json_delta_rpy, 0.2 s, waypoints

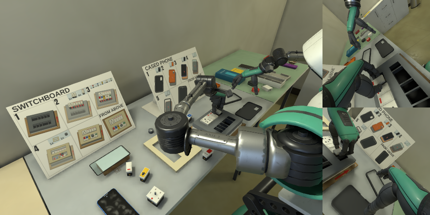R 470 -248 124, 0 0 -100, 94 34 0, 96, tips 15 -12 123, 21 106 124, 4 106 125, -13 107 122, -28 104 102. L 476 -47 77, -1 -2 -100, -14 99 -2, 17, tips 14 -29 124, 23 -61 125, 6 -61 125, -10 -43 56, -22 -42 51. Camera 17 612 633, 67 -47 -58, -59 -81 -2

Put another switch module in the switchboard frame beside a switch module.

{"right": {"position": {"x": 0.0, "y": 0.2, "z": 0.0}, "thumb": {"thumb_x": -0.1, "thumb_y": 0.1, "thumb_z": 0.0}, "index": {"index_x": 0.0, "index_y": -0.1, "index_z": 0.0}, "middle": {"middle_x": 0.0, "middle_y": -0.1, "middle_z": 0.0}, "ring": {"ring_x": 0.0, "ring_y": -0.1, "ring_z": 0.0}, "little": {"little_x": 0.0, "little_y": -0.1, "little_z": 0.1}}, "left": {"position": {"x": 0.1, "y": 0.3, "z": -2.5}, "grip": 0.02, "thumb": {"thumb_x": 1.4, "thumb_y": -18.0, "thumb_z": -5.5}, "index": {"index_x": -1.2, "index_y": 9.3, "index_z": -3.2}, "middle": {"middle_x": -0.5, "middle_y": 9.9, "middle_z": -4.6}, "ring": {"ring_x": -0.1, "ring_y": 0.6, "ring_z": 0.2}, "little": {"little_x": 0.5, "little_y": 0.4, "little_z": 0.3}}}
